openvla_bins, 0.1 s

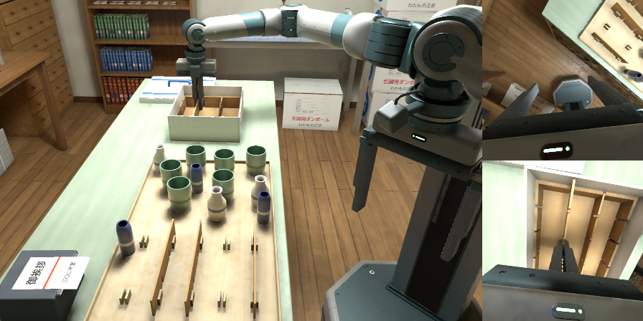R -151 -194 1380, -1 85 53, 100 3 -3, 3. L 232 92 563, 0 85 53, -68 -39 62, 128. Base. Camera 632, 0 -85 -53

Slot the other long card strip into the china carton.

128 132 130 128 128 128 1 128 128 128 128 128 128 255 128 128 128
